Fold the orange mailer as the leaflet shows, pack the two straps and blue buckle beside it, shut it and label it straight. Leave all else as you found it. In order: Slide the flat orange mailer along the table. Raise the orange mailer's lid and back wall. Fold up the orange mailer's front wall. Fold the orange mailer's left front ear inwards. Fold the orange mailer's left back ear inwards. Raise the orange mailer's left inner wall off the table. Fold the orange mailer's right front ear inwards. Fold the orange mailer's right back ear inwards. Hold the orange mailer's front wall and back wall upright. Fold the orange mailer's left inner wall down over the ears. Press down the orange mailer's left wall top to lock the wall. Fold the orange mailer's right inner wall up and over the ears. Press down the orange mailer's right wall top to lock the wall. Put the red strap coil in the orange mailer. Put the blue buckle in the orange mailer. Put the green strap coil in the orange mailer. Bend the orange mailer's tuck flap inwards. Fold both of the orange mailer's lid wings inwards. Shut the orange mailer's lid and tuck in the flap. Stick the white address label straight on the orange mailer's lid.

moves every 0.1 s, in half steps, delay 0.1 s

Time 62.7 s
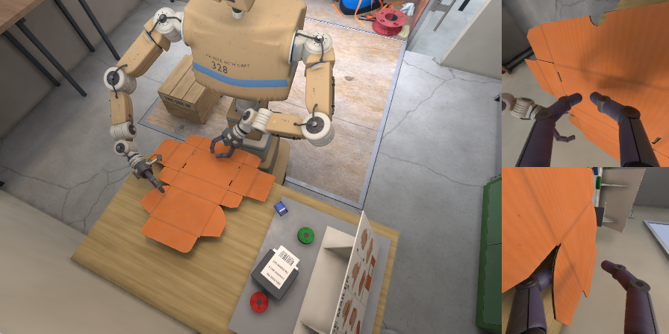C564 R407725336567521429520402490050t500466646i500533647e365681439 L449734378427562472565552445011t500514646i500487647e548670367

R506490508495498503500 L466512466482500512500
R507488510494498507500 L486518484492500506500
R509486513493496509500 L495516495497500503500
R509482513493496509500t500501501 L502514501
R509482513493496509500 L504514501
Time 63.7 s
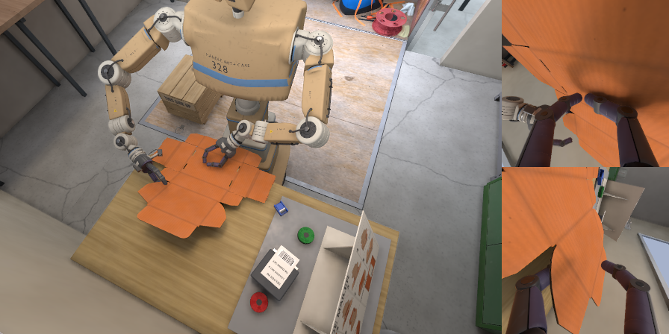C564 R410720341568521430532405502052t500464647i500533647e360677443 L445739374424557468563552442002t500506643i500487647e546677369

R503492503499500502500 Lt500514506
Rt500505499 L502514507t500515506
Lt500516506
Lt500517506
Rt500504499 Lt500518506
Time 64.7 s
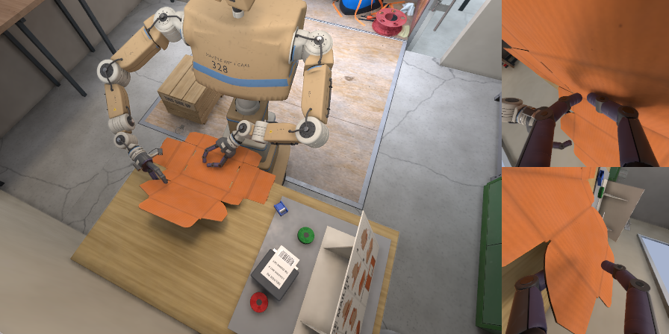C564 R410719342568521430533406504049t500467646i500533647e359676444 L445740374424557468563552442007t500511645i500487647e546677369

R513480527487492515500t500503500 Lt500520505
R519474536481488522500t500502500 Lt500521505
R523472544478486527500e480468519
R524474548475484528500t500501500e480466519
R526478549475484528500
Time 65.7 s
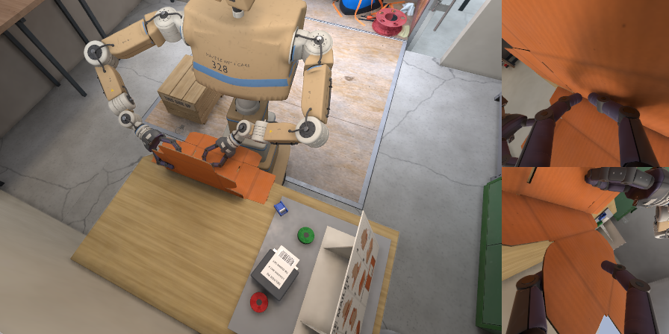C564 R421711366575527439563443553049t500467646i500533647e350665456 L445739375424556469562552442009t500512645i500487647e546677369

R522508554472480525500 Lt500520505
R520512553472480525500
R521518551475482524500
R520524549475484522500
R517526544476484520500e498500508
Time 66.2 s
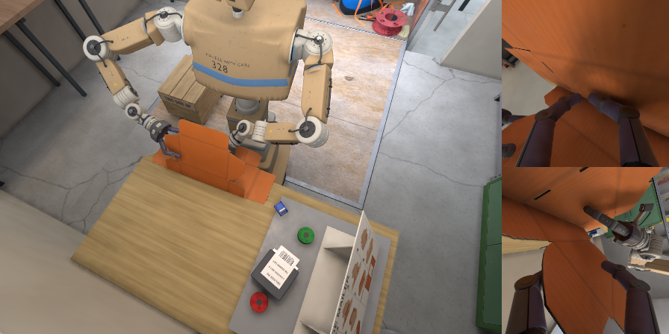C564 R426715380578529445562474574050t500466646i500533647e349664462 L445739375424556469562552442008t500512645i500487647e546677369

R515524542478484519500t500503500 Lt500519505
R512518532484488514500
R509512521489492509500
R507506512
hold
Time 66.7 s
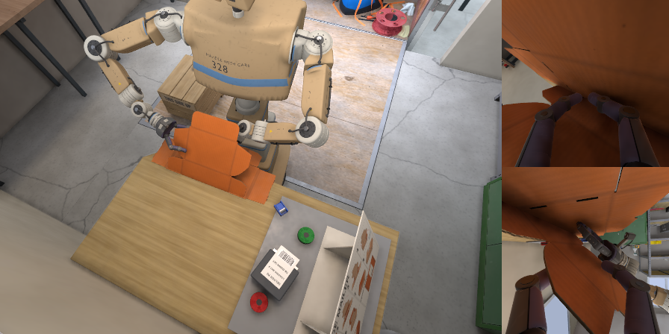C564 R428720387580531448556492582050t500467646i500533647e348665463 L445739375424556469562552442008t500512645i500487647e546677369

hold
hold
R498490491505504495500
R495482480511508491500t500502500
R491474464519512484500
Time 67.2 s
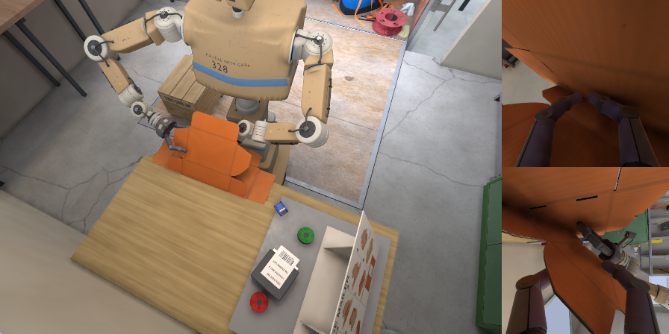C564 R427718384579530447559484579048t500468646i500533647e348665463 L445739375424556469562552442008t500512645i500487647e546677369

R485468450529518479500
R481466441532522474500t500499500
R480468438533522470500 Lt500519505
R478476436536522468500
R476486435536524467500 Lt500518505
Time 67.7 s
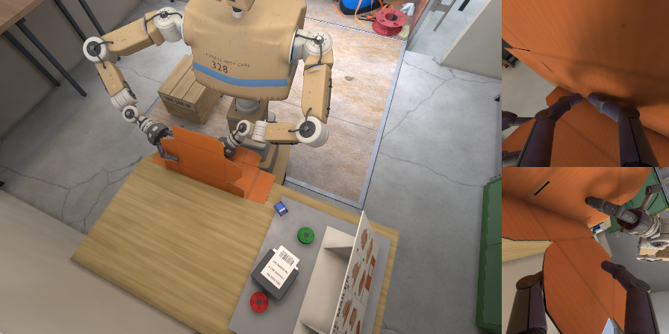C564 R421711367576527441563445555049t500467646i500533647e350664457 L445739374424556469563552442008t500512645i500487647e546677369

R472492443532524467500t500499500
R463498452529522471500e510510478
R447500475523514477500e501498496
R433502496517510484500
R424502512509508490500
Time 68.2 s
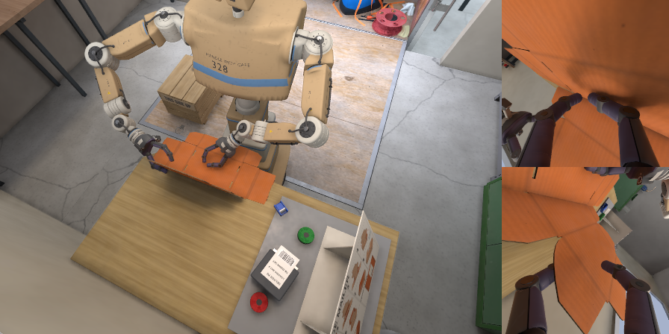C564 R408711359573525436554423532050t500466646i500533647e351666455 L445739374424556469563552442008t500512645i500487647e546677369

R428500519506506493500
R443500517 Lt500518506
R466500511502502499500
R484498504
hold
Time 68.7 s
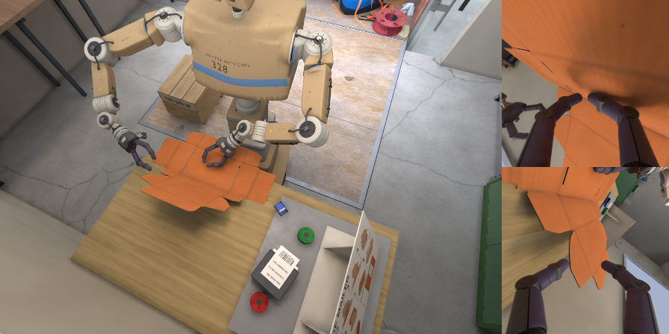C564 R395712362572524435553420528050t500466646i500533647e349666460 L445739374424556468563552442008t500511645i500487647e546677369

Lt500519505
hold
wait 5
R507498506506498500500t500512500i500488500 L504510501
R511500513516498500500 L506506502
R516504525529496500500t500512500i500488500 L506498502
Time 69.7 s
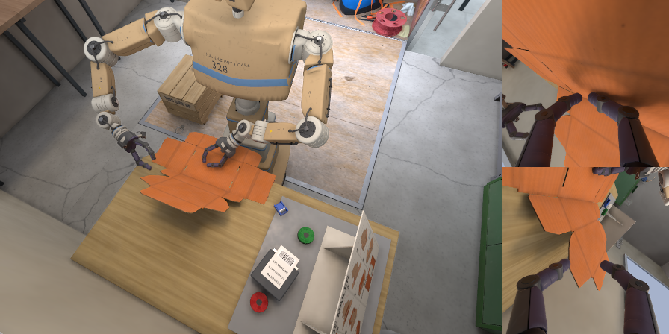C564 R396712363572528436552418523034t500475646i500526647e349664460 L445739375424557469563552442009t500513646i500487647e546677369

R522506533539496501500t500512500i500487500 L506490500t500518504
R525506538547496503500t500507498i500489497 L507482498
R528508541551496504500t500504500i500496500 L508478500t500510502e502482494
R538512535546496505500t500508497i500488495 L512478508506500502500t500503500e510482494
R547514524538496506500t500518493i500475488 L520480516513500506500t500489498e524490496
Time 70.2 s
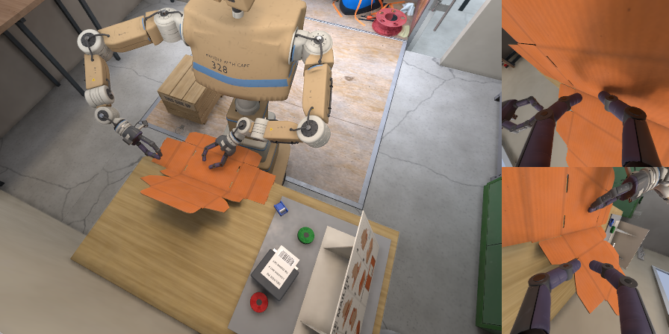C564 R404717373573554458554417487005t500488644i500510644e348656459 L447734375424557471562554444024t500528649i500487647e548673368

R568518509527496508500t500503499i500495498 L537484525522500510500t500486497e546498498
R585520494518498509500t500509496i500487494 L549488532532500513500t500487497
R595522487514498510500t500494503i500509504 L556492538537500515500
R600524484510498509500i500508504e536502423 L561492542539500515500
R598524484508498508500 L559494541537500515500
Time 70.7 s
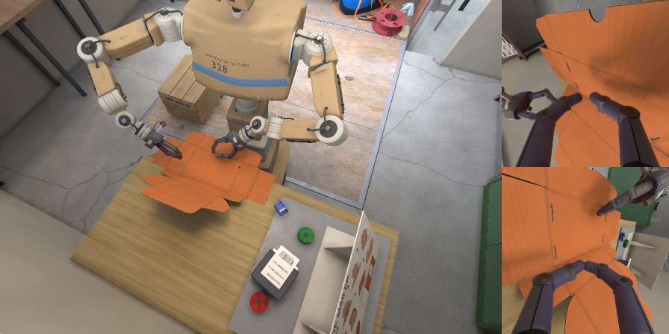C564 R425723372569565468560424477003t500489645i500509645e355656443 L459732384418555486556574462010t500514646i500487647e566675369

R598524484508498508500 L559494541540500513500
R596524483508498508500 L559494541540500513500
R593526486508498508500 L559496543539500511500
R576530488506498508500 L554504550531502509500e555504528
R554534492505500505500 L545514554523502506500e541512526
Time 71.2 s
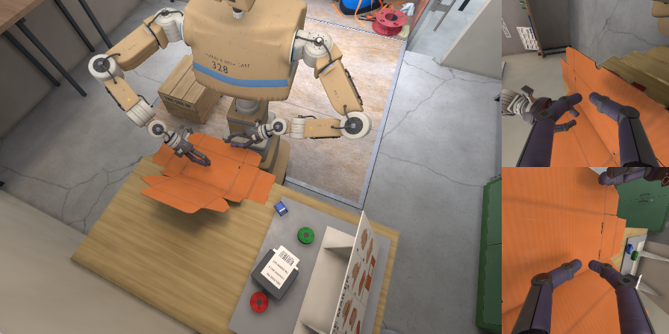C564 R450731367565572475567431472009t500486646i500512646e370659424 L475731396412547504547588491010t500514646i500487647e585676377

R528536497 L530522548513502504500e525522523
R510532501500500500500 L518530538e511526520
R501526502 L508532523e501522513
R499520504 L502526509e495516505
R497514503 L499520504e494512500
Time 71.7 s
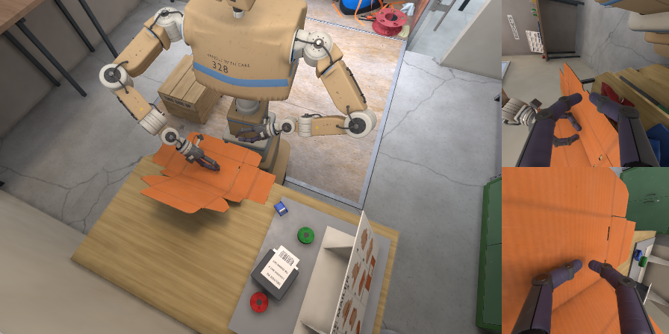C564 R454740367564573476567432471006t500490644i500513646e375664421 L479739405411545507545589496010t500514646i500487647e589682381

R499510502 L499512502e494506500
Rt500493503
R502506501t500491504 L502500501
Rt500489505
Rt500487505
Rt500486506
Rt500485506
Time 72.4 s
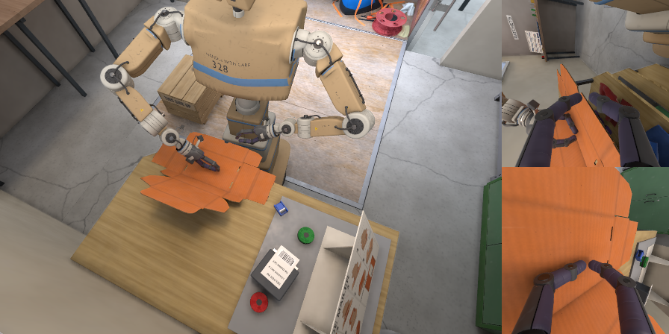C564 R454740367564573476567432472003t500493643i500513646e375665421 L479741405411545507545589496010t500514646i500487647e588683382

Rt500483506 L498498499
Rt500482506
Rt500481506
Rt500480506
R499508504t500479506
Rt500479507
Rt500478507 L500498500t500512500i500488500
Rt500478507 L501498498t500524500i500476500
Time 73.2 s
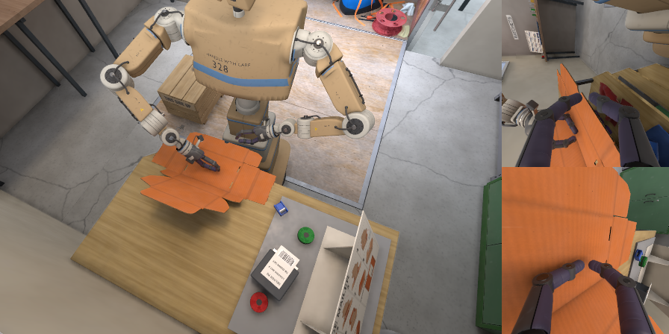C564 R454740366564573476567431472006t500490644i500513646e375664421 L479741404411545507545589496010t500514646i500487647e588683381

Rt500477506 L499498489t500528500i500471500
Rt500477506 L494498478
Rt500476506 L488494468
L484488462
Rt500475506 L486478467
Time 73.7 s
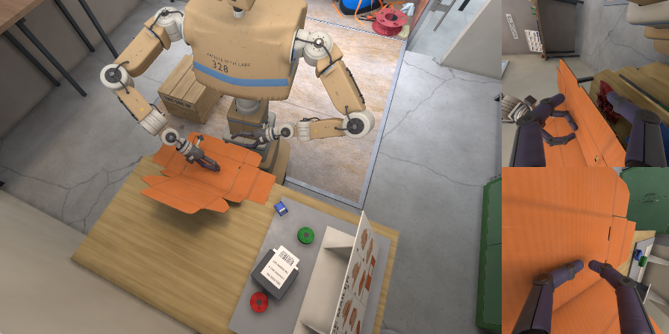C564 R454739366564573476567431472006t500489645i500513646e375664421 L478740398411545507545589496068t500543646i500458647e586680379

L489466478
L493454488
L495446488
Rt500475506 L492446483e500458484
L489448478t500498500
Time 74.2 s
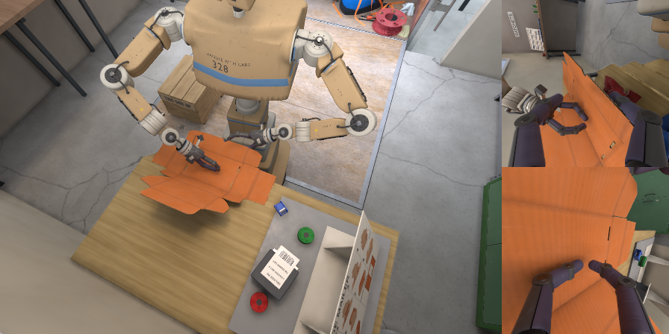C564 R454739366564573475567431472007t500489645i500513646e375664421 L475729392411545507545589497072t500546646i500457647e587672376

L485454471
L483458464t500496500
L481466457
Rt500475505 L478476452t500495500
L477488450t500494500
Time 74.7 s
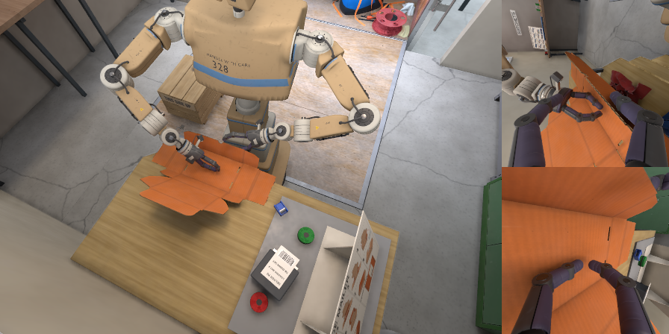C564 R454739366564573475567431472007t500489645i500513646e375664421 L472721384411545508545589497073t500547646i500457647e584665373

L477498450t500493500
L479502457498500501500t500493500
Rt500475506 L484506467t500494500
L491504481
Lt500499500
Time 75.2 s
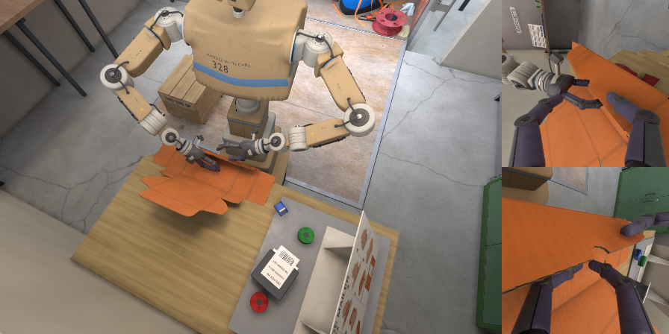C564 R454739366564573475567431472008t500488645i500513646e375664421 L467721373411545508545589497066t500539646i500457647e580665371

L502496507t500501500e502492499
Rt500476506 L508492523t500502500
L516492540t500504500
L522494554t500505500
L523502558t500505500
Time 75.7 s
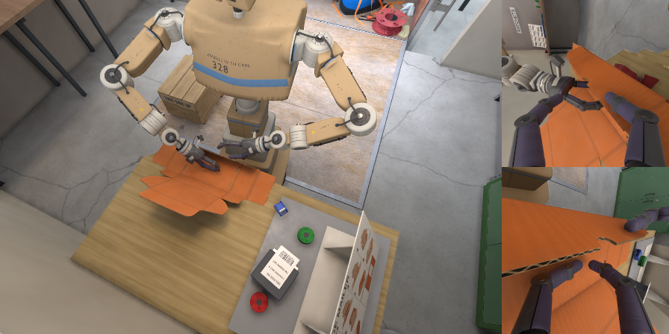C564 R454739366564572475567431472008t500488645i500513646e375664421 L470720379411545507545589496066t500540646i500457647e583664372

L522514556t500504500
L518520547
L512516530t500501500
L505510518t500499500
L502504509t500499500
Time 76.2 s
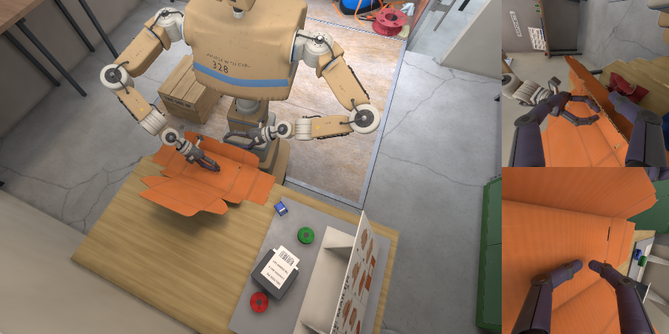C564 R454739366564573475567431472008t500488645i500513646e375664421 L474724390411545507545589496071t500544646i500457647e587670375

Rt500477506
hold
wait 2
L512500493498506499500
L530504483496512499500
L552510471494520498500e528468510
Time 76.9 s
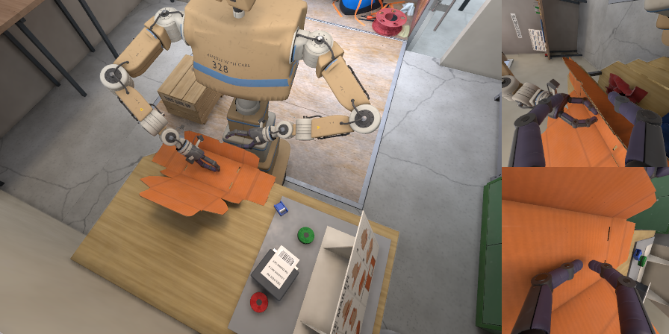C564 R454739366564572475567431472008t500488645i500513646e375664421 L478725389412546511545589493070t500544646i500457647e590668376

L568516459492528498500e530462510
L566510450492528500500e523468508
L550502447494524500500
Rt500477506 L519490447496516501500
L487480449
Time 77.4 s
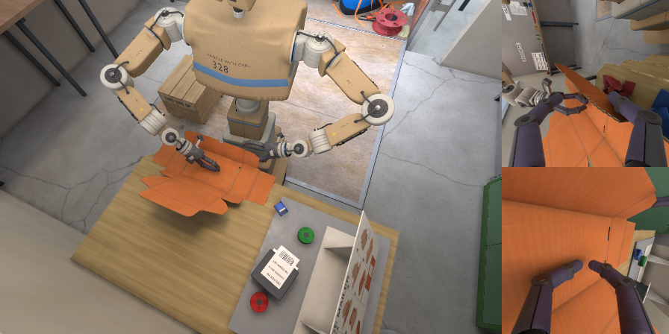C564 R454739366564573475567431472008t500488645i500513646e375664421 L492727376416546527542588478070t500544646i500457647e594660378

L462476458
L446476470
L437480489502502499500
L434486505505504497500
L438494522510508494500
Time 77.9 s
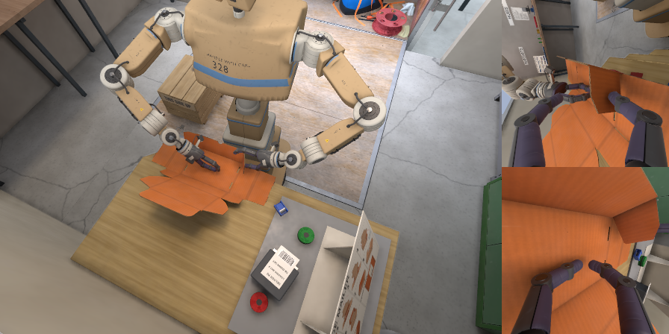C564 R454739366564573475567431472008t500488645i500513646e375664421 L478722369417547530542588479071t500545646i500457647e582660371

L445502534514510494500t500498500e441504480
L457508542512506495500e452506485
Rt500478506 L469510543507504498500e472514494
L485508533e486514498
Rt500477506 L493504517
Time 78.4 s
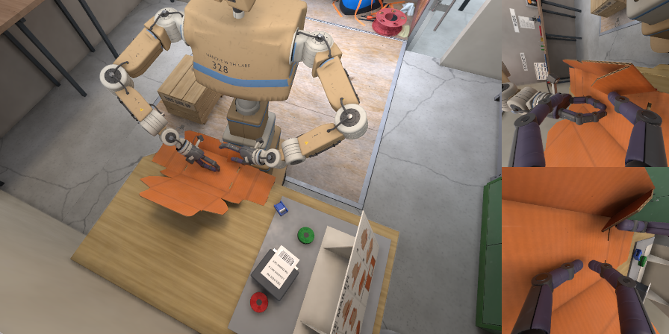C564 R454739366564573475567431472008t500488645i500513646e375664421 L468724378421547539544588484070t500543646i500457647e572662368

L498502499498498501500
L503498480493498504500t500500501
L511496453484496506500
L517496430477494508500
L531500419479494509500
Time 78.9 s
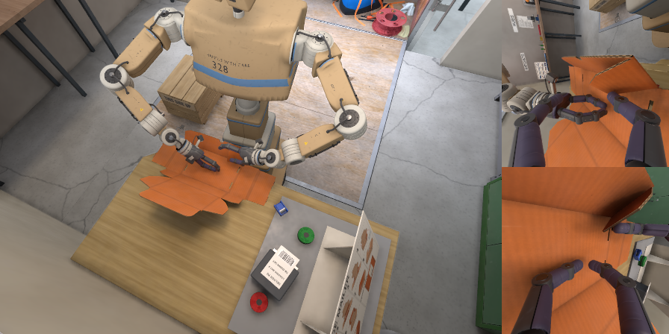C564 R454739366564573475567431472007t500488645i500513646e375664421 L469724372418547533542588478069t500543647i500457647e574662368

L546504415484496506500t500501499
L562506420491498504500
L566508427495498503500
L554512426493498502500
L535514420489496503500
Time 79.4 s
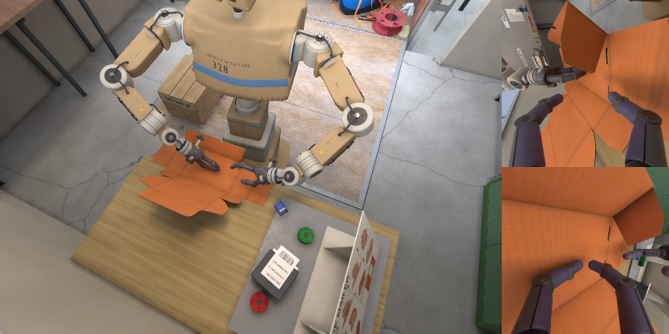C564 R454739366564573475567431472007t500488645i500513646e375664421 L484727349415547525538587469070t500544646i500457647e578662370

L502516424482496503500
L478516430478494504500
L458510455482494503500
L450502486487496501500
L458492515494498500500
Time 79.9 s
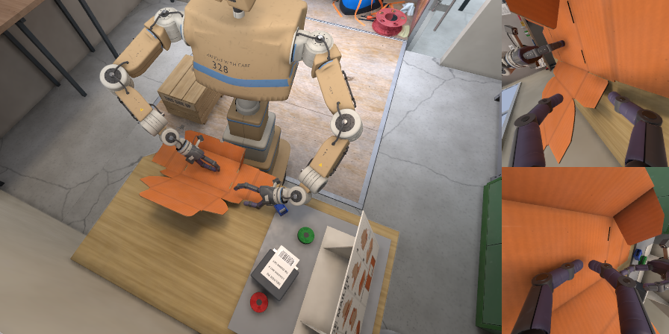C564 R454739366564573475567431472007t500488645i500513646e375664421 L481731331413547515537583457070t500544646i500457647e568667368

L471480536e505482497
L487470548
L493462554
L484464556
L470470554t500498501
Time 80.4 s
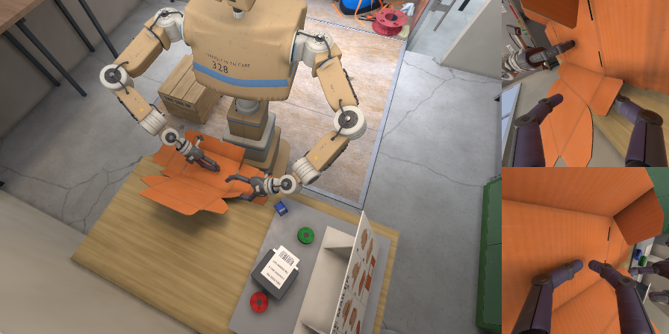C564 R454739366564573475567431472007t500488645i500513646e375664421 L475725342413547513537582456072t500545646i500457647e574661368

L454480545
L443490532t500497500
L437502518t500497500
L438512506t500497500
L448516500
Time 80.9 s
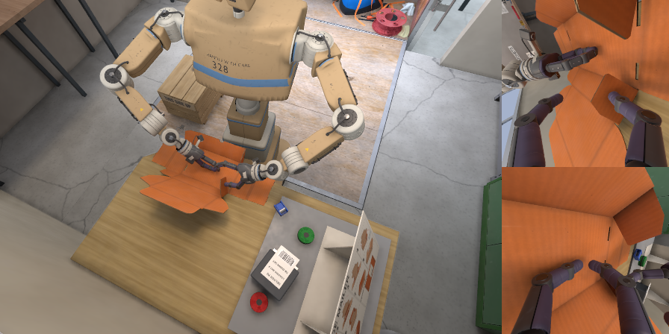C564 R454739366564573475567431472007t500488645i500513646e375664421 L461722350413547514537582456070t500544646i500457647e565663366

L462514496t500498500
L478510496
L496502501
Rt500476505 L515498513504500499500t500501500
L532496526511502497500e523488500
